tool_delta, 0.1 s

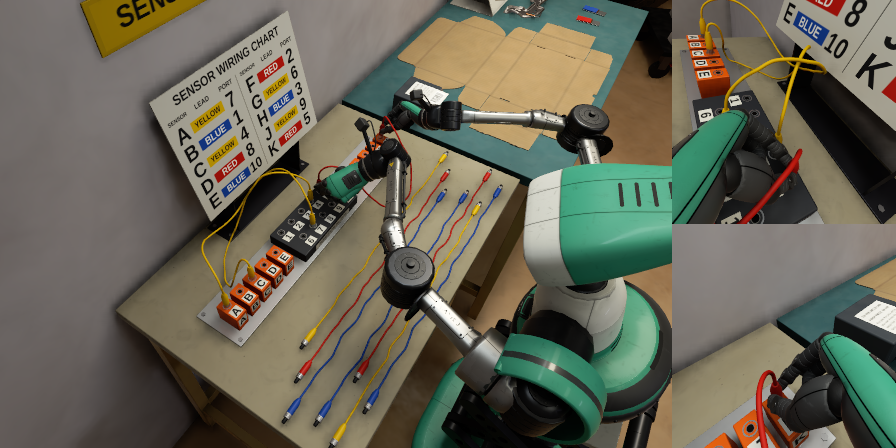R 151 864 1045, -68 73 1, -1 -3 100, 0, tips 18 36 124, 16 58 126, 7 45 63, -10 43 56, -22 42 51. L -23 885 844, -49 71 51, 69 -5 72, 0, tips 13 -37 125, 17 -58 126, 7 -45 63, -10 -43 56, -22 -42 51. Base. Camera 1805, 1 78 63, 100 -2 0

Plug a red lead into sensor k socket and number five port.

R492501513501498501499t502530486i506469484m500500501r500500500l500500500 L494500513500498500500t505467485i505531484m500500500r500500500l501501500 B500500500
